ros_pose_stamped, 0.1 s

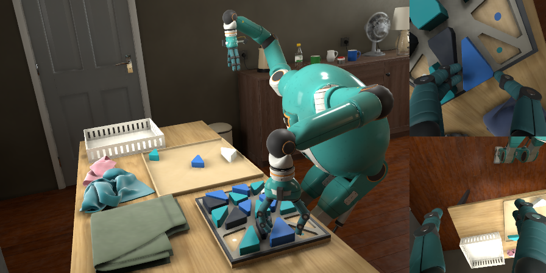R 299 -400 1093, 0 0 -100, 0 100 0, 126, tips 0 -75 146, 12 74 147, -12 74 147. L 429 620 813, 0 0 -100, -86 51 0, 59, tips 0 39 145, 12 -37 147, -12 -37 146. Base. Camera 717 1387 1361, -13 -94 -33, -98 16 -9
right_pose: {position: {x: 0.2988, y: -0.4003, z: 1.0931}, orientation: {x: 0.001, y: 1.000, z: 0.000, w: 0.000}}
right_gripper: {position: 0.1261}
right_thumb: {thumb_x: 0.0000, thumb_y: -0.0749, thumb_z: 0.1456}
right_index: {index_x: 0.0115, index_y: 0.0737, index_z: 0.1467}
right_middle: {middle_x: -0.0115, middle_y: 0.0737, middle_z: 0.1467}
left_pose: {position: {x: 0.4288, y: 0.6198, z: 0.8132}, orientation: {x: -0.494, y: 0.870, z: 0.002, w: 0.001}}
left_gripper: {position: 0.0592}
left_thumb: {thumb_x: 0.0000, thumb_y: 0.0390, thumb_z: 0.1454}
left_index: {index_x: 0.0115, index_y: -0.0374, index_z: 0.1467}
left_middle: {middle_x: -0.0115, middle_y: -0.0374, middle_z: 0.1463}
base: {forward: 0.0000, left: 0.0000, turn_left: 0.000}

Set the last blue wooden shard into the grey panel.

right_index: {index_x: 0.0115, index_y: 0.0736, index_z: 0.1468}
right_middle: {middle_x: -0.0115, middle_y: 0.0736, middle_z: 0.1468}
left_pose: {position: {x: 0.4314, y: 0.6110, z: 0.8284}, orientation: {x: -0.479, y: 0.878, z: 0.002, w: 0.002}}
left_gripper: {position: 0.0601}
left_thumb: {thumb_x: 0.0000, thumb_y: 0.0386, thumb_z: 0.1454}
left_middle: {middle_x: -0.0115, middle_y: -0.0375, middle_z: 0.1464}
